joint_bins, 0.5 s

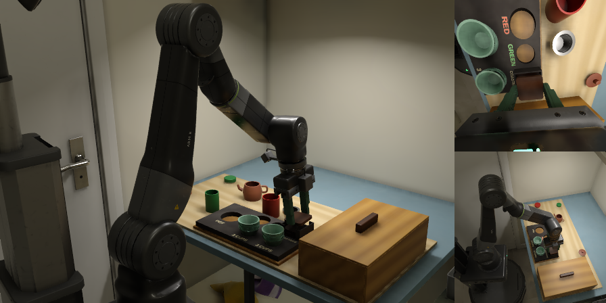R joints -11 27 102 -6 47 -83, 490 1 85, 9 -7 -99, 98 16 8, 53. Torso joints 397. Base. Camera -339 -805 641, 57 76 -32, 79 -61 -3

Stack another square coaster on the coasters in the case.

130 132 125 139 132 121 109 128 128 128 128
